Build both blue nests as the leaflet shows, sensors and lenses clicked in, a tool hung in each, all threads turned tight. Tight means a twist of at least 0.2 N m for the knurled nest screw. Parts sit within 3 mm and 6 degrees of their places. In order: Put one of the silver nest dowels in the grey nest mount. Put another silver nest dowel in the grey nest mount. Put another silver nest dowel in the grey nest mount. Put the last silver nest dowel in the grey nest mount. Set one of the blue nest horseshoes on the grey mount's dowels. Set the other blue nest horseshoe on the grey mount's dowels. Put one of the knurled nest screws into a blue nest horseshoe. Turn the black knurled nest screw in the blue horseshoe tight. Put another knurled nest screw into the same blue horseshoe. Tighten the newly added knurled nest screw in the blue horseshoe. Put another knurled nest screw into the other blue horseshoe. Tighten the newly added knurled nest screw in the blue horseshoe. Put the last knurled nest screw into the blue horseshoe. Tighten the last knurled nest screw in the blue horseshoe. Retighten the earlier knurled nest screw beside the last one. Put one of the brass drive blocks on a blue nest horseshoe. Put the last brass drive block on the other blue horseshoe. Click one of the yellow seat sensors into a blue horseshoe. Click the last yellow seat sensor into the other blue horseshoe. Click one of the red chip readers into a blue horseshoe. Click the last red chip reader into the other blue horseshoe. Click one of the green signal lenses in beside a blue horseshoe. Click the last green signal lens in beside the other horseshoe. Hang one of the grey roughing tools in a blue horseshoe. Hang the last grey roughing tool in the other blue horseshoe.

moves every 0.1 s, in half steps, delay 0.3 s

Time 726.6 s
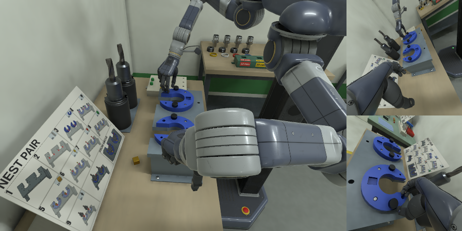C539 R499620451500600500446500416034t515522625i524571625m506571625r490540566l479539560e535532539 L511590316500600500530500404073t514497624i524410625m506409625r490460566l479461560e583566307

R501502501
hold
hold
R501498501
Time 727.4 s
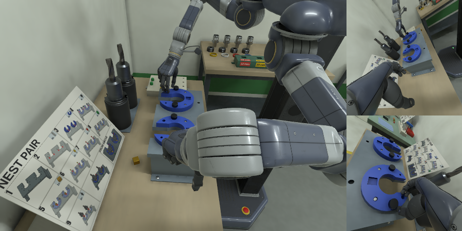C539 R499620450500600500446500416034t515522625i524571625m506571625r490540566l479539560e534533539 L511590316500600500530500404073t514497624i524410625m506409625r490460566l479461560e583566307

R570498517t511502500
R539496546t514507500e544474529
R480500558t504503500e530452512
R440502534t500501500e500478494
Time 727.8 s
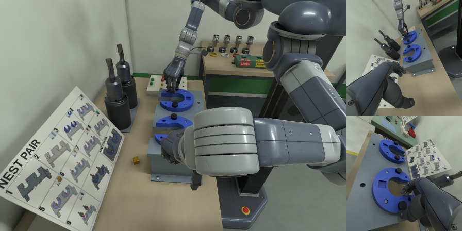C539 R510620450500600500446500416037t513520625i524571625m506571625r490540566l479539560e537537542 L510590316500600500529500404073t514497624i524410625m506409625r490460566l479461560e583566307

R433502488t498500500m499491498e466506475
R469502454
R527500446m500499500
R562496471m500501500
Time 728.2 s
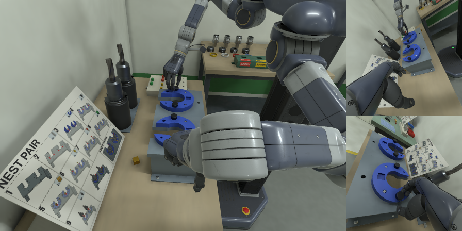C539 R503620455500600500446500416035t516523624i524573625m506572625r490540566l479539560e540531543 L511590316500600500530500405073t514497624i524410625m506409625r490460566l479461560e583566307

R571494516t509503500
R539496549t513508500e547474532
R478500560t503503500e533454515
R440502534m499495499e500480494
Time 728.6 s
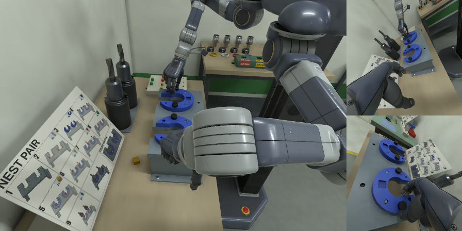C539 R510620450500600500446500416037t513520624i524571625m506571625r490540566l479539560e538537543 L510590316500600500529500404073t514497624i524410625m506409625r490460566l479461560e583566307

R433504488t498500500m499490498e464508474
R469502454i499495500m500497500
R527500446t499499500i500499500
R562496471m500501500
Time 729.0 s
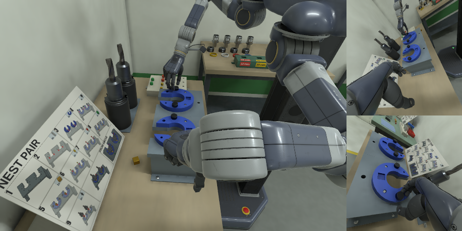C539 R502620454500600500446500416034t516523624i524572625m506571625r490540566l479539560e538533542 L511590316500600500530500404073t514497624i524410625m506409625r490460566l479461560e583566307

R571494516t509503501m500501500
R540496547t513508501e546474530
R480500558t503503500e531456514
R440502534e503480500
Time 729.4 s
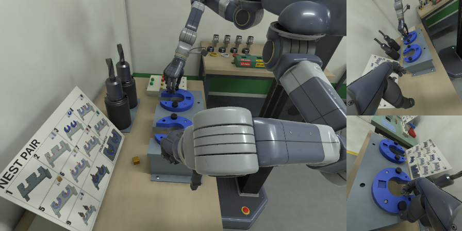C539 R510620450500600500446500416037t513520624i524571625m506571625r490540566l479539560e538537543 L510590316500600500529500404073t514497624i524410625m506409625r490460566l479461560e583566307

R433504488t499500500m499491498e464508474
R469502454
R527498446m500499500
R563496472m500501500
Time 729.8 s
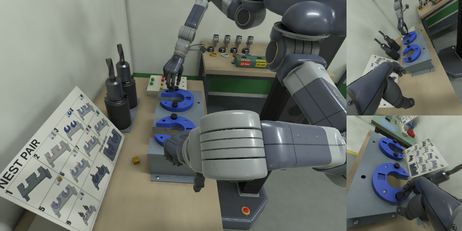C539 R502620454500600500446500416034t516523624i524572625m506572625r490540566l479539560e538533542 L511590316500600500530500404073t514497624i524410625m506409625r490460566l479461560e583566307

R571496516
R538496547t512509500e546476530
R480500558t503503499e528448508
R440502534t500501500e500474494
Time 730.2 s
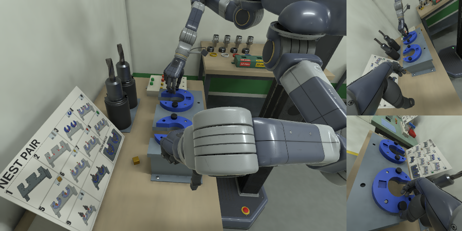C539 R510620450500600500446500416036t513520625i524571625m506571625r490540566l479539560e538538543 L510590316500600500530500404073t514497624i524410625m506409625r490460566l479461560e583566307

R433502488t498499500m499491499e466512475
R469500454i499495500
R527500446i500499500m500499500
R563498472
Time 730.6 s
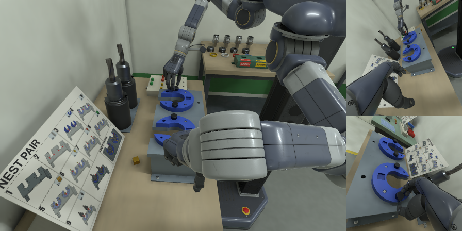C539 R502620454500600500446500416034t516523624i524572625m506572625r490540566l479539560e538533542 L511590316500600500530500404073t514497624i524410625m506409625r490460566l479461560e583566307

R571496516t509503501m500501500
R538496547t514508501e547478532
R480500558t504503500e530444512
R441502535t500501500e501476496
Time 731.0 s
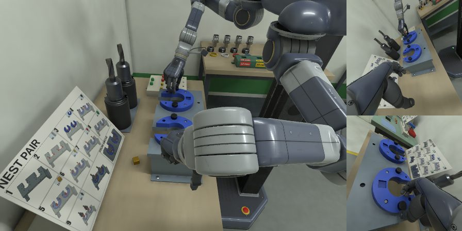C539 R508620448500600500446500416038t510518624i524571625m506571625r490540566l479539560e535538541 L510590316500600500529500404073t514497624i524410625m506409625r490460566l479461560e583566308

R433502488m499491498
R455500463i498495499m500497499
R483498475i499499500m500499500
hold
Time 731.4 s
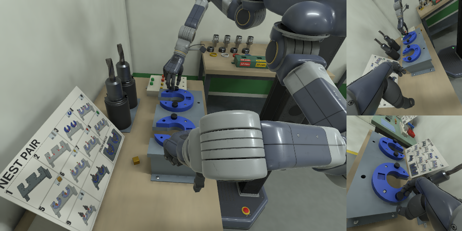C539 R502620454500600500446500416034t516523625i524572625m506572625r490540566l479539560e538534542 L511590316500600500530500404073t514497624i524410625m506409625r490460566l479461560e583566307

Rm500501500
hold
hold
R532502481
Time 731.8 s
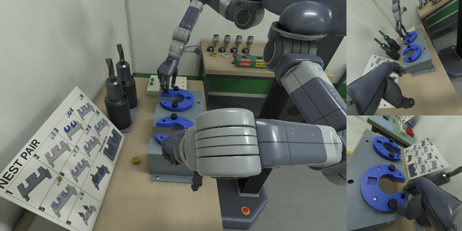C539 R499620450500600500446500416034t516523625i523571625m506571625r490540566l479539560e535535540 L511590316500600500530500404073t514497624i524410625m506409625r490460566l479461560e583566307

R564500468
R571498499
R559496537t513504500
R504498557e539456521
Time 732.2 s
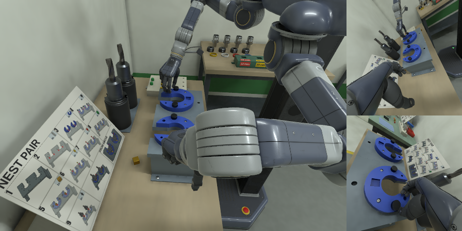C539 R504620448500600501446500416038t504518624i523571625m506572625r490540566l479539560e535537540 L510590316500600500530500404073t514497624i524410625m506409625r490460566l479461560e583566307

R454500547t501501500m500499500e511458497
R435502507t499500500m499491499e478500482
R447504466
R503500445m500499500
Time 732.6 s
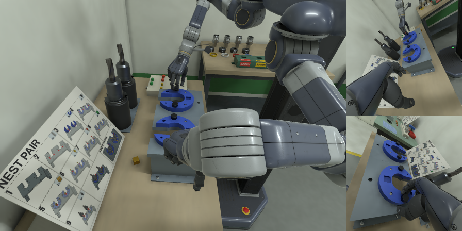C539 R507620455500600499447499415039t516522624i525577626m507575626r490540566l479539560e541532544 L511590316500600500530500405073t514497624i524410625m506409625r490460566l479461560e583566307

R552498455
R571496499m500501500
R561494537t513506501
R504498557t506505500e539456521
